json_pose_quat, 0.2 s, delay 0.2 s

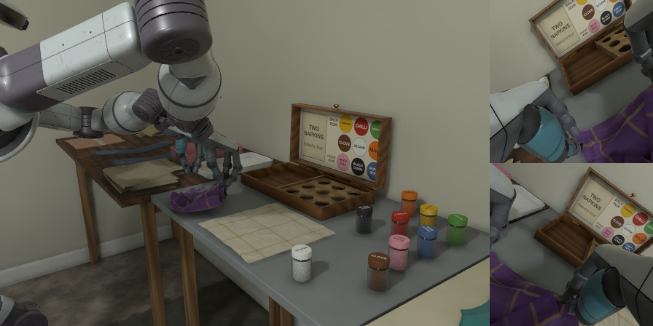R 667 -214 97, 0 0 -100, 100 1 0, 0, tips 20 53 151, 31 64 153, 6 66 153. L 665 -22 92, 0 0 -100, -100 2 0, 3, tips 21 -46 153, 30 -70 155, 6 -70 155. Base. Camera 23 -1224 497, 56 78 -28, 81 -59 -4
{"right": {"position": [0.667, -0.214, 0.097], "rotation": [0.001, 0.702, 0.712, 0.001], "gripper": 0.000, "thumb": [0.020, 0.053, 0.151], "index": [0.031, 0.064, 0.153], "middle": [0.006, 0.066, 0.153]}, "left": {"position": [0.665, -0.022, 0.092], "rotation": [0.001, -0.700, 0.715, -0.001], "gripper": 0.003, "thumb": [0.021, -0.046, 0.153], "index": [0.030, -0.070, 0.155], "middle": [0.006, -0.070, 0.155]}, "base": [0.000, 0.000, 0.000]}

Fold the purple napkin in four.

{"right": {"position": [0.668, -0.214, 0.097], "thumb": [0.025, 0.077, 0.141], "index": [0.029, 0.048, 0.146], "middle": [0.006, 0.058, 0.149]}, "left": {"position": [0.668, -0.032, 0.082], "rotation": [-0.001, -0.689, 0.725, -0.004], "gripper": 0.009, "thumb": [0.021, -0.042, 0.153], "index": [0.030, -0.073, 0.155], "middle": [0.006, -0.073, 0.155]}}
